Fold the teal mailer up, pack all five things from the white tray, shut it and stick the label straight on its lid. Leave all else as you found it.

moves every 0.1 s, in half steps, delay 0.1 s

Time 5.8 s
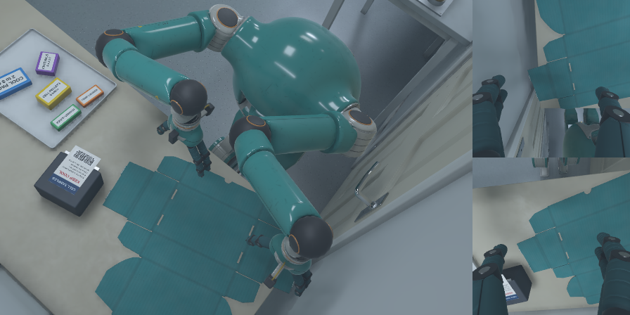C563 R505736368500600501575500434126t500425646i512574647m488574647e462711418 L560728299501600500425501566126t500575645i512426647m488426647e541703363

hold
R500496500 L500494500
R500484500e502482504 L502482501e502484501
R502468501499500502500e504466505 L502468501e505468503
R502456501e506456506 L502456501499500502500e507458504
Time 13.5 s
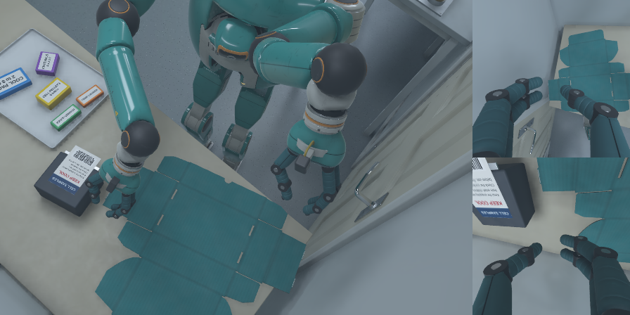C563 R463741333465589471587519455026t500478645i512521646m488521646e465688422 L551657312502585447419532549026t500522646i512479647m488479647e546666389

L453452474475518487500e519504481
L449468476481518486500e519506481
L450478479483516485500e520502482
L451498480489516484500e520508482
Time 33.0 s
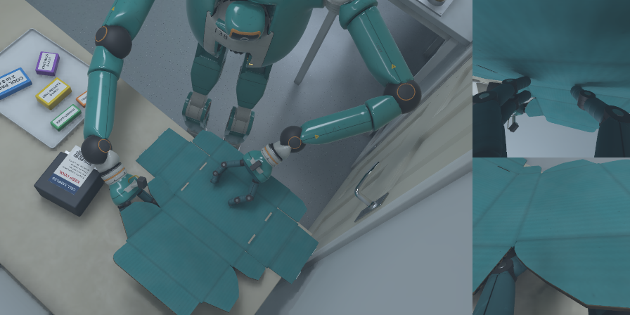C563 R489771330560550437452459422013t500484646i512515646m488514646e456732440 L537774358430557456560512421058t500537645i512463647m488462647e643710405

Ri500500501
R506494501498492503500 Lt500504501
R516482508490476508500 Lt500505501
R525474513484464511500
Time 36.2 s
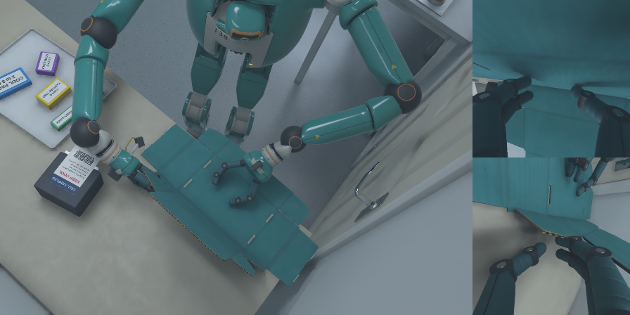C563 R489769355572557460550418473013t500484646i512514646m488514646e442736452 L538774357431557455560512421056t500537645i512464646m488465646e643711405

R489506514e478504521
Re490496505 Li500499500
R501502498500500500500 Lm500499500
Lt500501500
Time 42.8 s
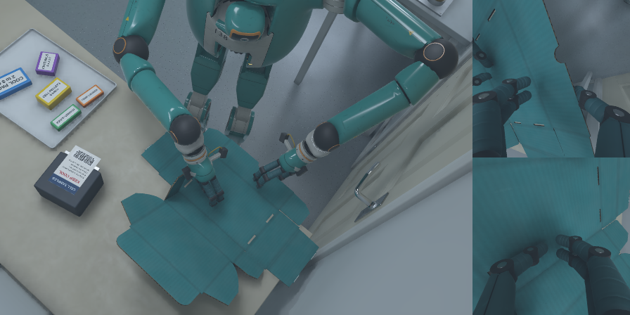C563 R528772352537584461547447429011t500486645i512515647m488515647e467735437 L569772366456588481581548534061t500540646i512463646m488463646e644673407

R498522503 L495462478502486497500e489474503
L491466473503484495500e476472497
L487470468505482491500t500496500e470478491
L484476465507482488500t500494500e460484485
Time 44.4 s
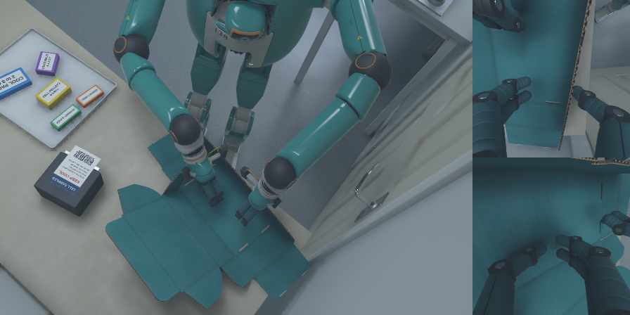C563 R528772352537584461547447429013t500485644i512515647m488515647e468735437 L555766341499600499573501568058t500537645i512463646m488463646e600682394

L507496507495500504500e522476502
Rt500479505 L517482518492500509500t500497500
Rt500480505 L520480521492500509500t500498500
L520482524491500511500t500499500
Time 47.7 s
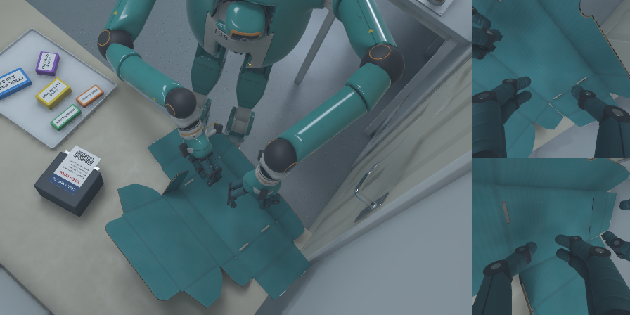C563 R523760367538580453557440445024t500473649i512515647m488515647e450738448 L548755340492599488598505482059t500538646i512463646m488463646e604675395

R480474598474478508500 L495590492499510497500e477554491
R492480601480482506500t500504499 L499582495
R512502599486488503500 L500558500
R532526597 L501534503
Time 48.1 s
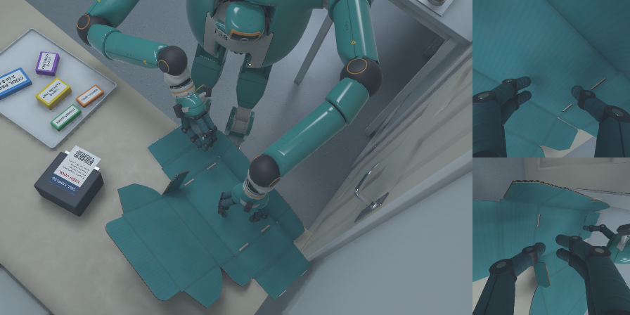C563 R520754389541572445567435465014t500484646i512515647m488515647e439742461 L547772339494599488597503475059t500538646i512463646m488463646e600686394

R541532591 L500518500
R541534579 L500520500
R536536545 L500520500500500500500
R531536507 L502520501
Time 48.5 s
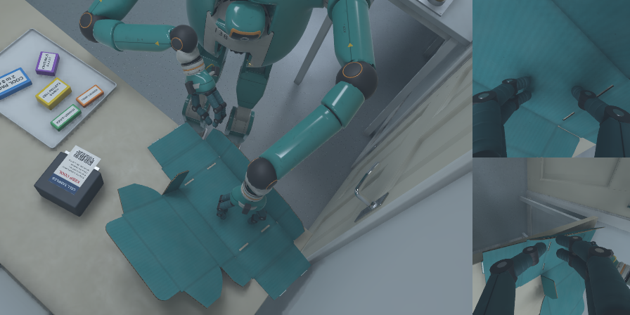C563 R528761408542572444568434467013t500484646i512515647m488515647e442750468 L547774339494599487597502475058t500538645i512463646m488463646e599686394

R532544466 Lt500501501
R532548440
R509526442500496500500 Li500499501
R483498459501494498500
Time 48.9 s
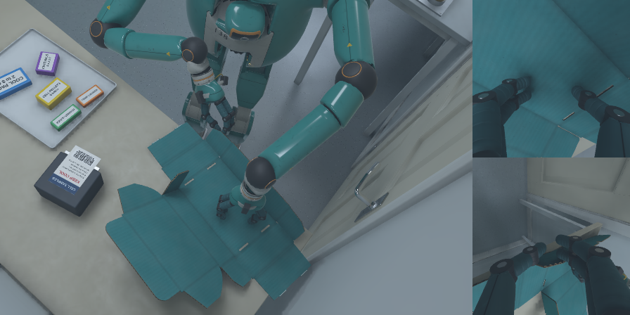C563 R535770400542572445568435466013t500484646i512515647m488515647e447753464 L547774339495599487597502476059t500538645i512463646m488463646e599686394

R466484468500492496500
R462484470501488494500m500500499
R468482464501486494500
R478478459501486494500
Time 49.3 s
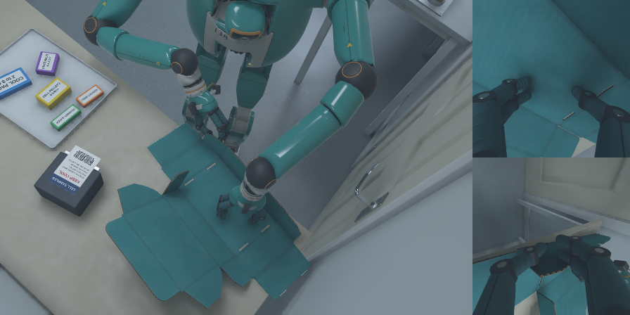C563 R528767394549571449568433471013t500484646i512515647m488515647e440746464 L547774339495599487597502476059t500538645i512463646m488463646e599686394

R490480454503488495500 Li500498501
R500482451501490494500
R510484452501490494500m500503501 Lt500501502
R522490457503490495500m500503502
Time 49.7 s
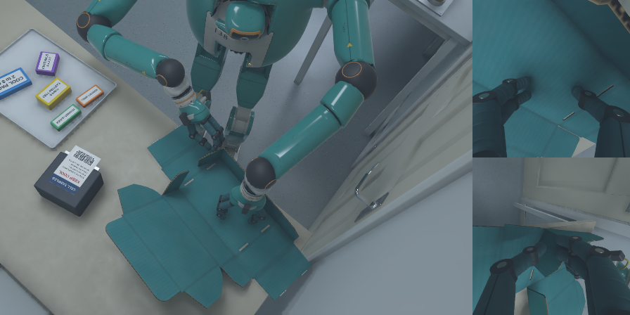C563 R527763385556569455567430476012t500484646i512515647m488512645e441741458 L547774339495599487597502476059t500538645i512463647m488463646e599686394

R530496462501488494500m500503502
R536502468500488496500i500501500 Lt500502501
R539508475502490497500
R543510479502492497500i500502500m500499499 Li500498500
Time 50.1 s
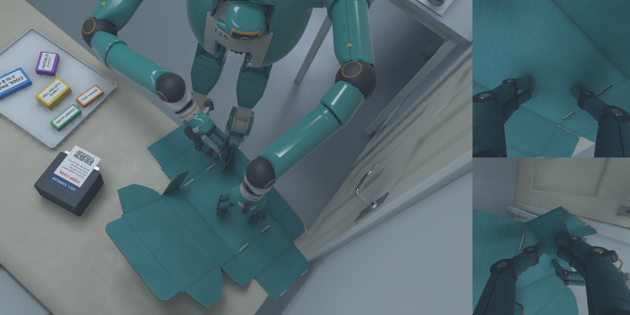C563 R534762378562568461567428481013t500484646i512513646m488516647e447740451 L547773339495599487597502476058t500538646i512463647m488463646e599686394

R544516489502494497500i500503500
R535518496501500498500 Li500497500
R493506500508514495500i500503501 Lt500503500
R450492505513526489500
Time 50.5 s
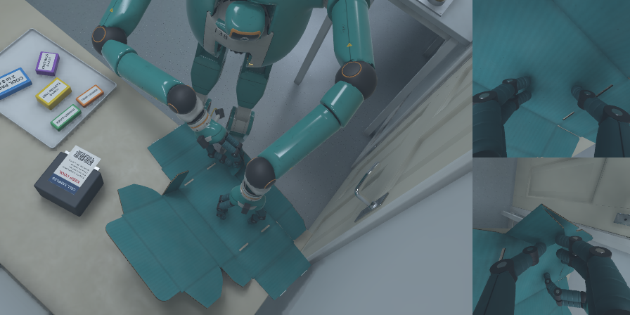C563 R542765376564567463565427481013t500484646i512515646m488514646e451742450 L547773339495599487597501476058t500538646i512463647m488463646e599686394

R434490512517532487500
R443496521521534485500
R459502536524538480500i500499500 Li500497501
R469508547527538474500
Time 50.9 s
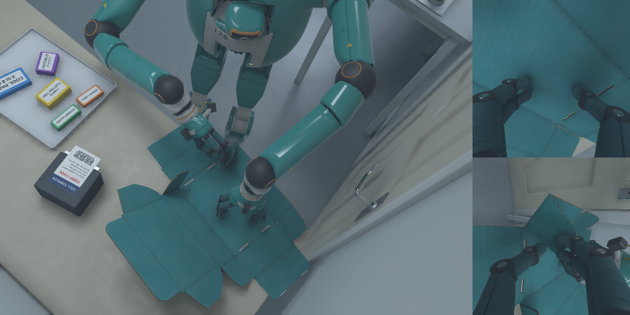C563 R529763380562566457549425456014t500484646i512516647m488514646e443745460 L547774339495599487597502476059t500539645i512463646m488463646e599686394

R471510541529536476500 Lt500503501
R468508522530534478500i500499500
R461508502532532478500
R453508488535532477500 Li500496501
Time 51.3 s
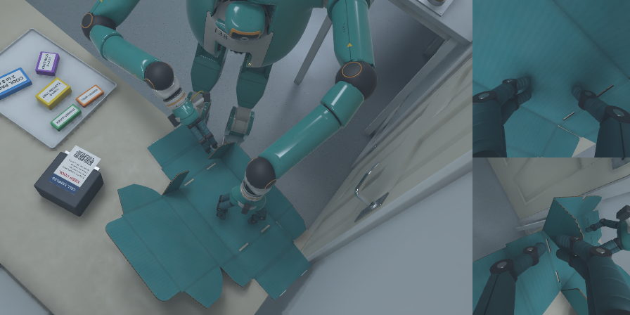C563 R522764388561565455520432430013t500484646i512515647m488514646e440750469 L547774339495599487597502476059t500539645i512463646m488463646e599686394

R448508482536532475500
R448510482536532475500
R448510482538532476500
R448508482538532476500 Lt500503502
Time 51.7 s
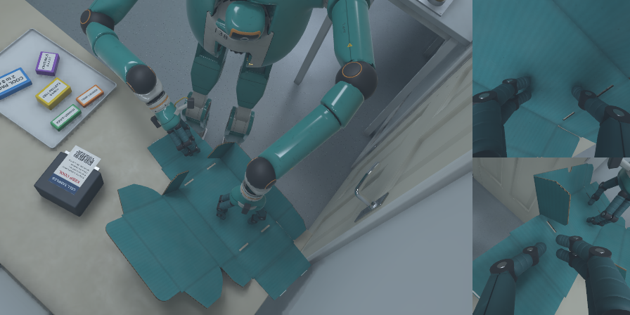C563 R511766385562566458490453412013t500484646i512515647m488514646e439751471 L547774339495599487597502476059t500539645i512463647m488463646e599686394

R446508481538534476500
R446508481538534476500
R448510482536532475500 Li500497500
R452508482534530479500
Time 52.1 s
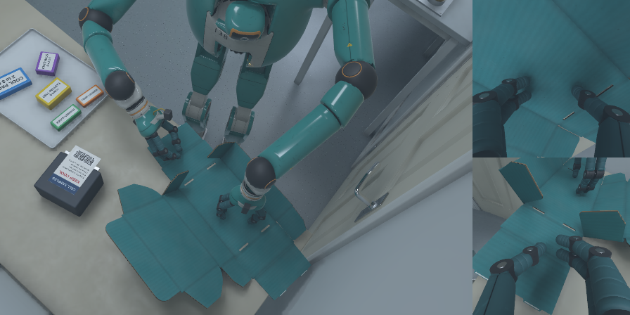C563 R499767381564566461461485409013t500484646i512515647m488514646e438750472 L547773339495599487597502476059t500539646i512462647m488463646e599686394

R471506487522518487500
R491502492508506495500 Lt500503500
hold
Li500499500
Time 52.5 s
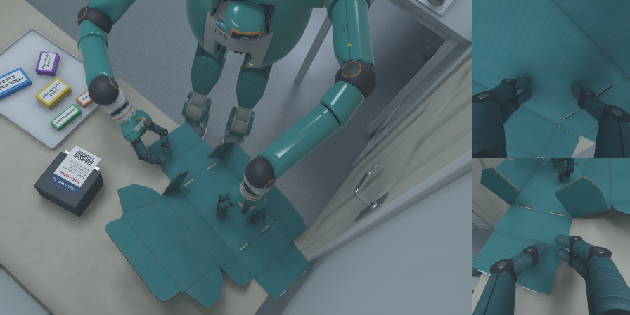C563 R494768379566565462450501413013t500484646i512515647m488514646e438749471 L546773339495599487597502476060t500539646i512461647m488463646e599686394

hold
Re478478501 Lt500503501
Re460458501 Li500500501
Re458450500
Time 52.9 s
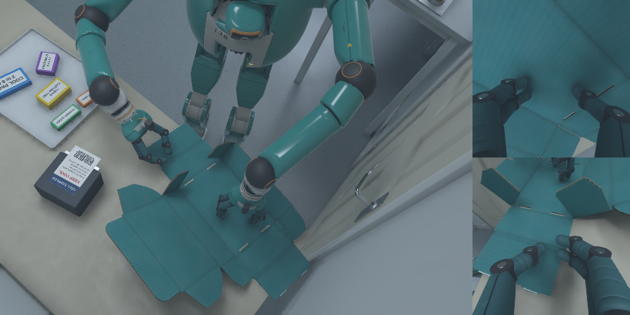C563 R494768379565566462450500413013t500484646i512515647m488514646e434745471 L546774339495599487597502476060t500539645i512461647m488463646e599686394

R499500497500500500500e462450498
Re465448495
Re471448494 Li500501500
Re475448494
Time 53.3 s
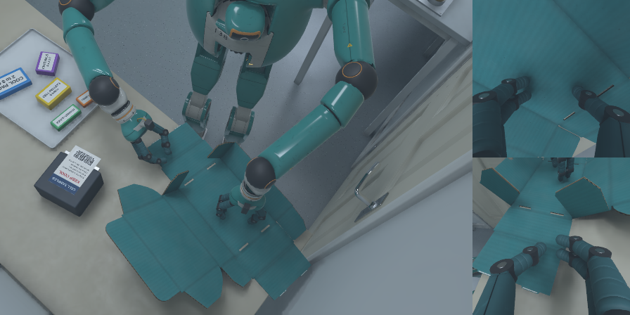C563 R494768379565566462450500413013t500484646i512515647m488514646e426733470 L546773339495599487597502475060t500539646i512461647m488463646e599686393

hold
Re494488499
hold
Lt500502501
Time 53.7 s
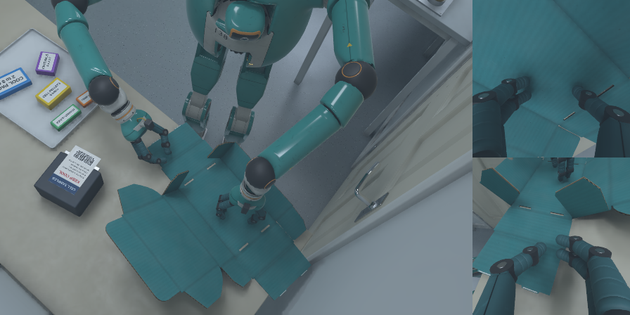C563 R494768379565566462450500413013t500484646i512515647m488514646e424729469 L546773339495599487597502475060t500539646i512461647m488463646e599686393

Li500501500
Rm500501501
Rt500489503i500511503m500511504
Rt500459503i500538504m500538504 Lt500501501i500502500
Rt500433493i500563496m500562496
Rt500429480i500569485m500569485
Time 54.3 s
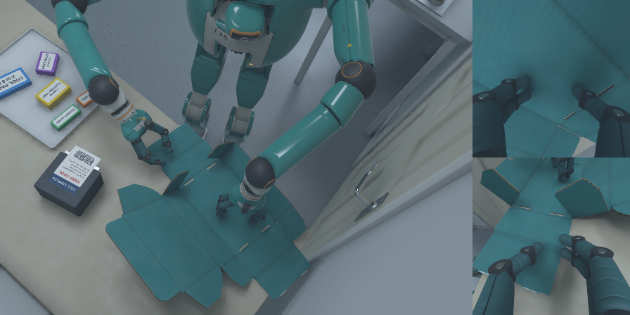C563 R494768379565566462450500413055t500462650i512535651m488535651e424729469 L546773339495599487597502476060t500539646i512461647m488463646e599686393

Rt500450478i500550482m500550483
Rt500473482i500532481m500533481 Li500503500
Rt500488491i500516488
Ri500509493
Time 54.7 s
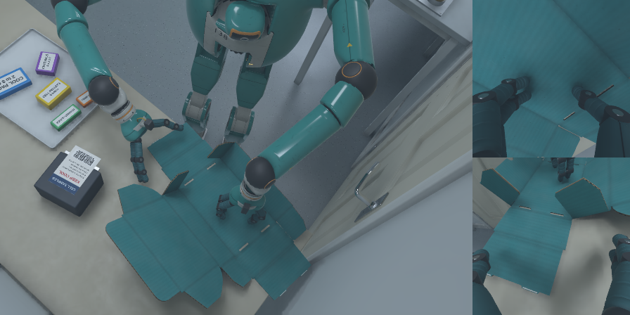C563 R494768379565566462450500413126t500405632i512596633m488596634e424729469 L546773339495599487597502476060t500539646i512461647m488463646e599686394

Rt500495495m500504497
R503514495t500498498
R507534488500498500500t500500499 Lt500501500i500504499
R516538477498496496500
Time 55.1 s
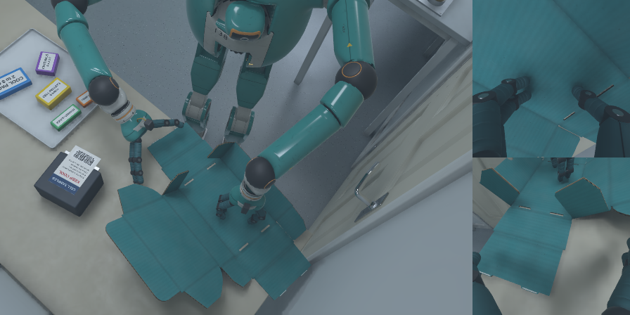C563 R494770379565566462450500413126t500398626i512602629m488602629e426731468 L546773339495599487597502476060t500539646i512461647m488463646e599686394

R529522464494498491500
R538508457491500488500 Lt500501501i500502500
R540504454492500486500
R540502454494500487500
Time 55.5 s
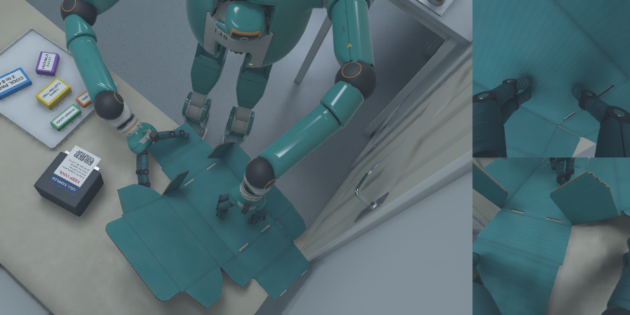C563 R501774371571559461452500412126t500398626i512602629m488602629e433737463 L546774339495599487597502476059t500539645i512464646m488463646e599686393

R539502456493500489500 Li500501500
R537500474494502491500 Li500500501
R535496500
R535492519499502497500
